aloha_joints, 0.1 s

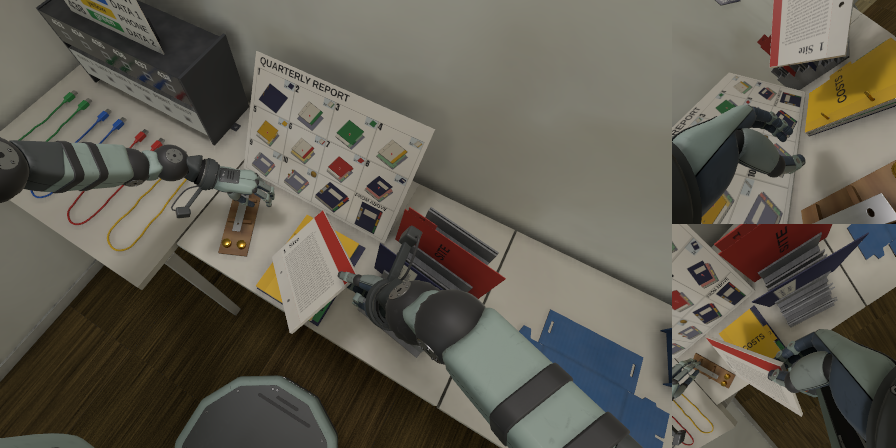R joints 107 42 58 115 40 -3 71, 460 -73 255, 9 88 -47, 13 -48 -87, 1, tips 13 31 104, 19 45 105, 6 45 105, -8 36 47. L joints 80 36 33 61 -30 -27 -86, 564 205 97, 14 -27 -95, -47 83 -31, 30, tips 12 -18 104, 20 -61 105, 5 -61 105, -9 -34 55. Torso joints 833. Base. Camera 306 -150 841, 36 22 -91, 48 -88 -2
[1.399, 0.630, 0.584, 1.070, -0.526, -0.473, -1.508, 0.38, 0.012, -0.018, 0.104, 0.020, -0.061, 0.105, 0.005, -0.061, 0.105, -0.009, -0.034, 0.055, 1.873, 0.727, 1.019, 2.005, 0.704, -0.054, 1.233, 0.02, 0.013, 0.031, 0.104, 0.019, 0.045, 0.105, 0.006, 0.045, 0.105, -0.008, 0.036, 0.047, 0.833, 0.000, 0.000, 0.000]

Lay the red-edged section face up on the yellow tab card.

[1.398, 0.629, 0.585, 1.069, -0.526, -0.474, -1.508, 0.38, 0.012, -0.018, 0.105, 0.020, -0.060, 0.105, 0.005, -0.061, 0.105, -0.009, -0.034, 0.055, 1.754, 0.779, 1.030, 2.085, 0.568, 0.136, 1.363, 0.00, 0.015, 0.049, 0.096, 0.018, 0.037, 0.102, 0.004, 0.036, 0.100, -0.008, 0.036, 0.047, 0.834, 0.000, 0.000, 0.000]
